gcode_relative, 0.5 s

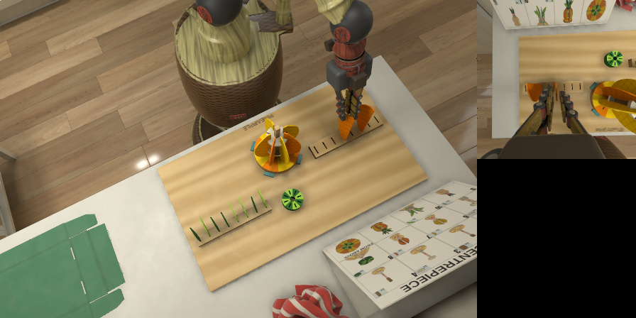R 376 290 157, 24 10 -96, 33 -94 -2, 13. Camera 780 29 1028, -34 -4 -94, 12 99 -8

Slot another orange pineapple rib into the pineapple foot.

G91 G1 X-1.0 Y-0.1 Z-6.0 A0.0 B0.0 C0.0 S0.0
